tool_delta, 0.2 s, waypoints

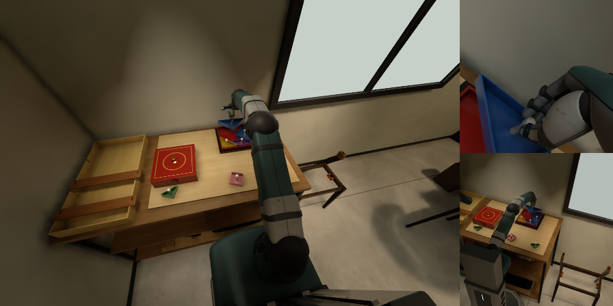R 15 599 825, 0 100 -1, -14 1 99, 7, tips 15 33 124, 24 54 125, 7 56 126. Base. Camera 731, 0 75 66, 100 0 0

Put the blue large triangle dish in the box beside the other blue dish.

R500500512499500500493t500508498i500498499m499494497
